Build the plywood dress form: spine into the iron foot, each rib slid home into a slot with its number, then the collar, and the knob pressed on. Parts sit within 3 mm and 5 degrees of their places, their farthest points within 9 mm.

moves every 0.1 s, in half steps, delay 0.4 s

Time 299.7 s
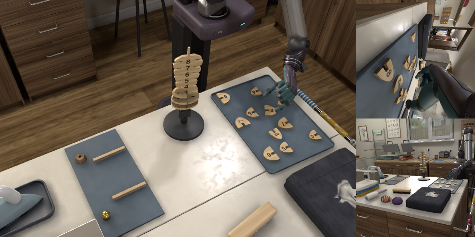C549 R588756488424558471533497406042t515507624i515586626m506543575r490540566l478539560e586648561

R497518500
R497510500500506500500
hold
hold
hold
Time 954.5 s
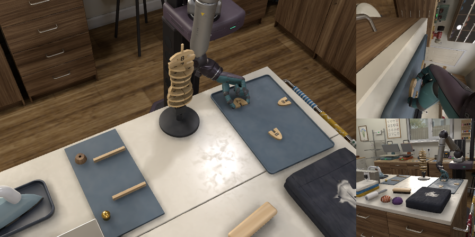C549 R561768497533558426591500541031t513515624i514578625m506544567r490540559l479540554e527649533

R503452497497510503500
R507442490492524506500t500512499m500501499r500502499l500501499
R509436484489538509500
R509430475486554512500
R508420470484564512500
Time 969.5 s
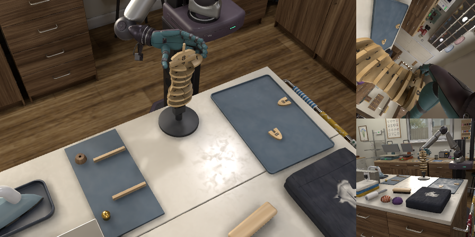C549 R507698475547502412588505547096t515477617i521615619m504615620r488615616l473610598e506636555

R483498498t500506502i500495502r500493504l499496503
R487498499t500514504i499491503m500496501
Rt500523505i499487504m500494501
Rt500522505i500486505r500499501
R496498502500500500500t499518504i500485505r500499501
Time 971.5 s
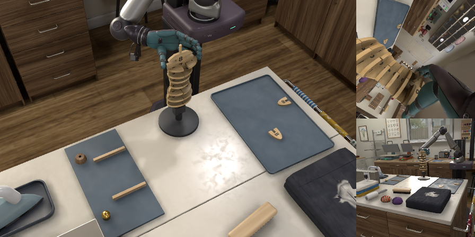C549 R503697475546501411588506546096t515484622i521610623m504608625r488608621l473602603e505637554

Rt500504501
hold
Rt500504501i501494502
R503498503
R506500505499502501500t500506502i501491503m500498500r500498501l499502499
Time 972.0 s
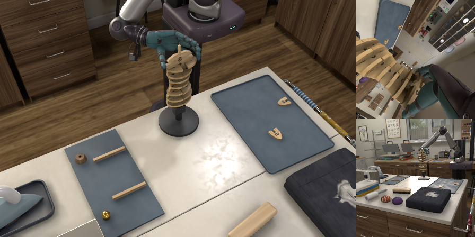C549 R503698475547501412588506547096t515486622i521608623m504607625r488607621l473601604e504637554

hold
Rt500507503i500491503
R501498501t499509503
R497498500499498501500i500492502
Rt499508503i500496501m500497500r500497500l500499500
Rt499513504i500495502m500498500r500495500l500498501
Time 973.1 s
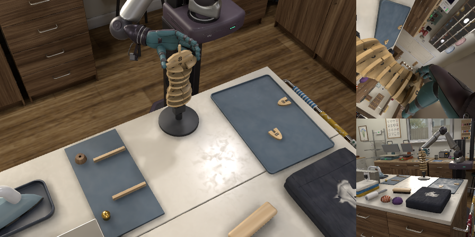C549 R503698476546501411588507546096t516486622i521606624m504603625r488603622l472600605e505636554

R503498500t500513502i499490503m500499500
R500498497t500509501m500498500l500501499
Rt501520502i499484503m500494500
Rt501531502i499478504m500491501
R501498499t501532502
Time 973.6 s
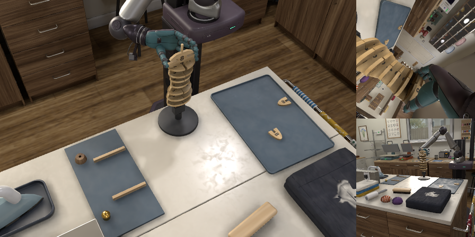C549 R502698476546501411588507546089t515496625i522602625m504599626r488598622l472597606e505636554

Rt501533500i499478503m500490500r500498500l499502499
Rm500488499
hold
Rm500488500
hold
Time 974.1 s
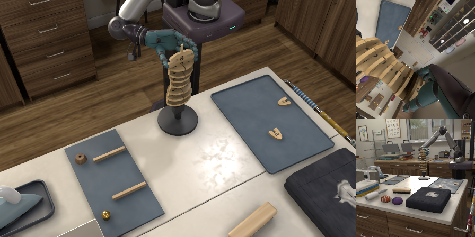C549 R502698476547501412588507547086t516498626i521599626m504599626r488598622l473594607e504637554

R504498498499500501500
hold
hold
Rt498531500i500482502
hold
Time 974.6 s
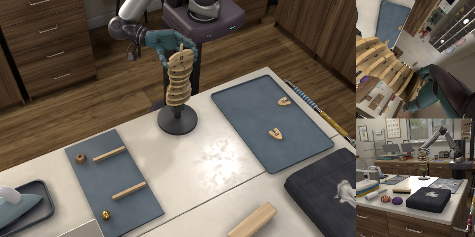C549 R502698476547501412588507547085t516498625i521597627m504598626r488596622l473593608e504637554

hold
hold
hold
hold
hold
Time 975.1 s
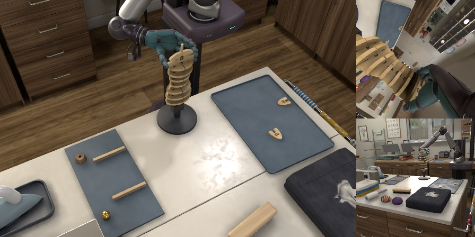C549 R502698476547501412588508547085t516498625i521597626m504598626r488596622l473593608e504637554

hold
Rt498530500i500483502m501487500
hold
hold
hold
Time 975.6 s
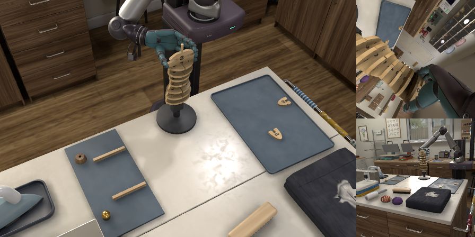C549 R502698476547501412588508547085t516498625i521597626m504598626r488596622l473594608e504637554

hold
hold
hold
hold
hold
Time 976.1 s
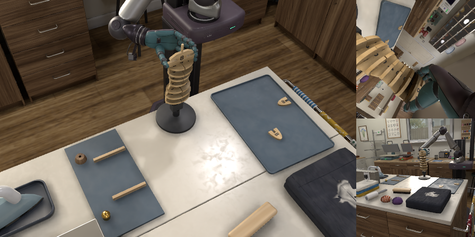C549 R502698476547501412588508547085t516498625i521597626m504598626r488596622l473594607e504637554

Rt497529500m500487501
hold
hold
hold
R498498509t498523501i501487502m500489500l500502499
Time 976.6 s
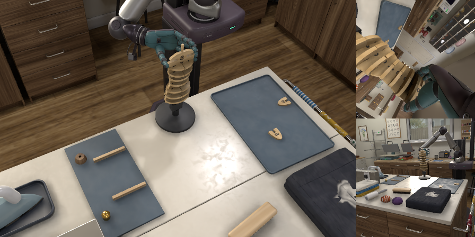C549 R502698476547501412588508547085t515498625i521597626m504598626r488596622l472594607e504637554

R491498519t499509501i500495501m500496500l500501500e489494515
R489498525t500499500i500501500m500501500r500501500e485494519
R487498526t500498500i500503499m500503500r500503500l500503499e483494522
R485498535t500496499i500504499m500505500r500506500l500504498e486494522
R481498542t499488495i500512494m500516494r500517495l500519488e483492528
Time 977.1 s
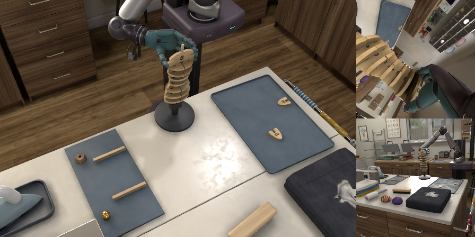C549 R502698476547501412588508547085t515498625i521597626m504598626r488596622l473594607e504637554

R475498552t501479489i500518489m500517492r500520492e478490534
R472498555t498484491i500514491m500512493e474490538
R476498548t497493495i500506496m500505496l499505496e476492535
R482498538t500500499l499503497e482494529
Rt501501501e488498519
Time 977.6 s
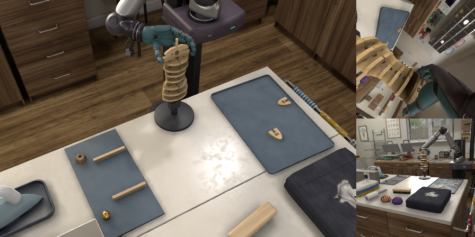C549 R498698482547501412588508547096t515486622i521609622m504610623r488609619l473606601e502635558

R496498513m500501500
hold
hold
hold
R499502510504502501500t500495497i500506496m500506495r500507495l499506494
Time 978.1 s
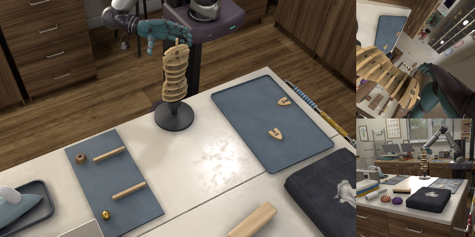C549 R494697490547501412588508547096t515475616i521619616m504618617r488619614l472614595e498634564

R498508520509504505500t500489491i500511491m500511491r500511491l498510490
R494520537519508512500r500510492
R491536551529512518500m500505495
R484564563542516522500t500498497r500502498l499503496
R478592566552518523500t500499499l499502497
R472622555556516518500
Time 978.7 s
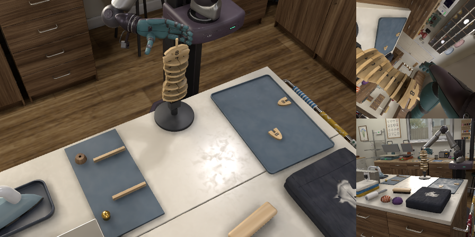C549 R494698491546503411588508546096t515469612i521624612m504625613r488625609l472618592e498633565

R471642538553512513500
R471656520549504509500
R473662506543498506500
R479664500536492505500
R484660499533486505500e436584416
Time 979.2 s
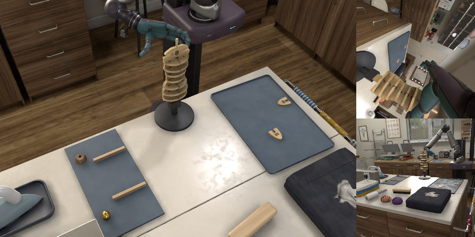C549 R490714502534535413592507539096t515464606i521630607m504630608r488631604l470623586e502631569

R492644506526484507500
R496622510520486507500
R501590511513490506500
R502562510509494505500
R502534507
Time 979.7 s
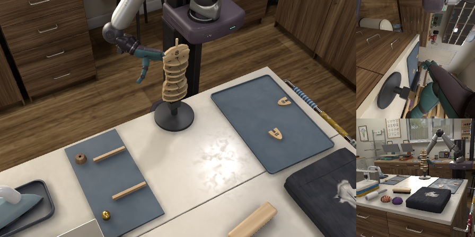C549 R485746504535557426590500543096t515464607i521630607m504630608r488631604l470623586e491642554

hold
R502506504
hold
hold
hold
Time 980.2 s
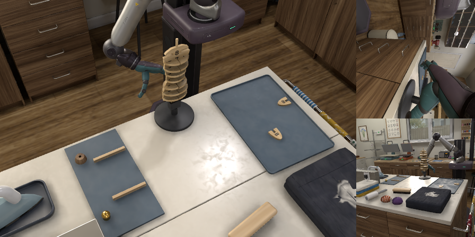C549 R485762505537564433588499548096t515464607i521630607m504630608r488631604l470623586e486652546

hold
Rt500502502i499497503m500493503r500498501
Rt501508508i497490509m500462507r499480508l500495505
Rt502515512i495482514m501428490r500434503l503461519
Rt500519513i495482512m502429467r501420476l507427503
Rt501516509i497485508m502457463r503440453l508428468
Rt501509504m501486478l505462457
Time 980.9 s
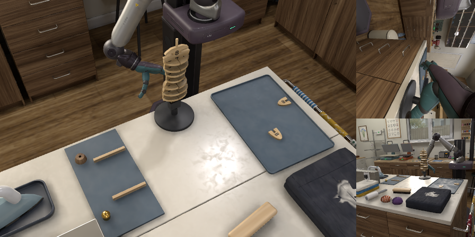C549 R485762505537564433588499548096t515464607i521629608m504628609r488630605l470623586e486653545

Rt499504501r501495483l502491473
Rm500499496l500499490
Rt498511502i500495502r500499498l501500495
hold
Rt500509501i500492501
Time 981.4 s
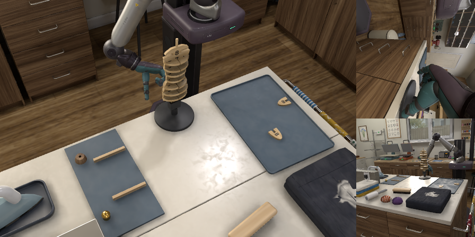C549 R485762505537564433588499548073t517487623i515606624m506544577r490541569l478539566e486653545

Rt500505500
Rt500504500i500495500
Rt500505500i500495500
Rt500505500i500495500
Rt500505500i500495500
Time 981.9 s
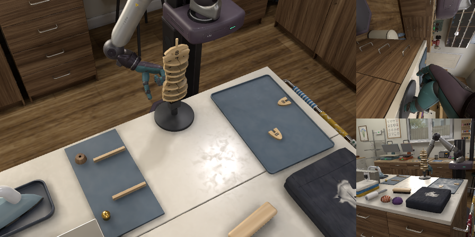C549 R485762505537564433588499548057t515499625i515597626m506544574r490540566l479539559e486653545

Rt500504500i500495500
Rt500504500i500495500
Rt500504500i500495500
Rt500504500i500495500
Rt500504500i500495500
